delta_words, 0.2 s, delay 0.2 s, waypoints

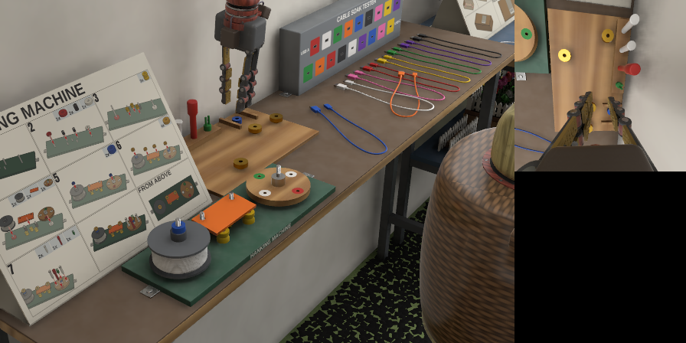R -47 656 1426, -8 99 6, -85 -10 51, 30. Base. Camera 761, 0 51 86, 100 0 0

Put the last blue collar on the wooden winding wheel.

R right 4 down 25 away 75 tipaway 1 B500500500
